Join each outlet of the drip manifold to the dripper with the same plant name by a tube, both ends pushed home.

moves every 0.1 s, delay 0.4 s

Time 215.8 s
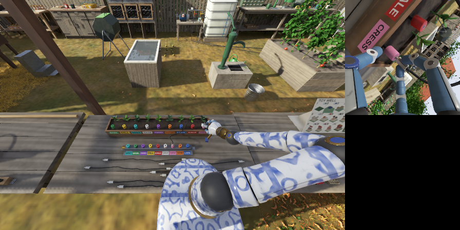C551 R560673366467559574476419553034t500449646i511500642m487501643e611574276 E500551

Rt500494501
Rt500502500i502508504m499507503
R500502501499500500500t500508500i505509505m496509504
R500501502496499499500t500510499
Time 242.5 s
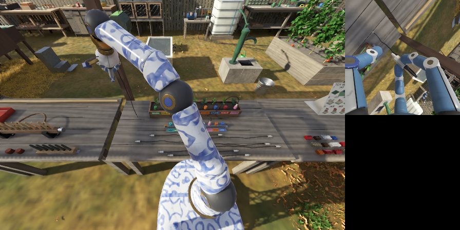C551 R424579384465584541476449583035t500448646i512498642m488497642e504556309 E500551

R505500489
R506501486501500499500
R508501482505501496500
R510502479511503492500
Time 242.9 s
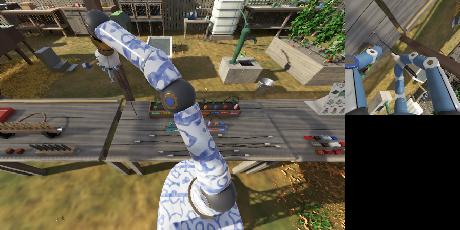C551 R424579383465584542476449582035t500448646i512498642m488497642e505554309 E500551

R513504477516504487500
R517507477518505484500
R521510479519505483500
R525512480519505483500
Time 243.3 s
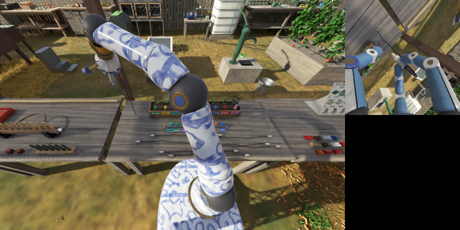C551 R427580377469583547475445580035t500448646i512498642m488497642e511548303 E500551

R530515482516504485500
R533517485512503487500
R537520490503501493500
R540523494496500498500
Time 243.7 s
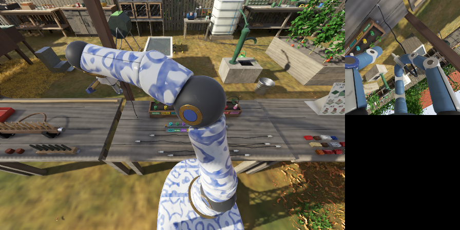C551 R436583368490571569465432565035t500448646i512498642m488497642e514539288 E500551

R544525499492499501500
R546527503491499501500
R548530508490498503500
R549533511490498505500
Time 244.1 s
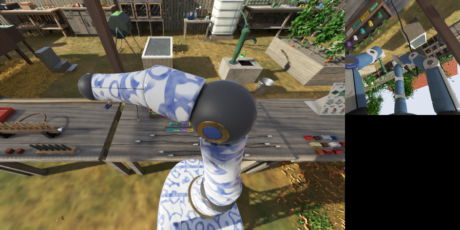C551 R451591363501563578457430557035t500448646i512498642m489497642e520535278 E500551

R549534512491498506500
R548536513493498506500
R548538513495498507500
R547538513496498507500
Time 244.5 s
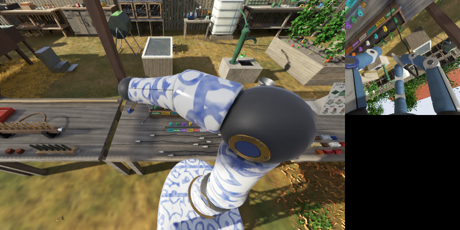C551 R471604365497572569458436564035t500448646i512498642m488497642e529531271 E500551

R541534511498499506500
R534530509500499504500
R531527507501499503500
R528525506502499503500
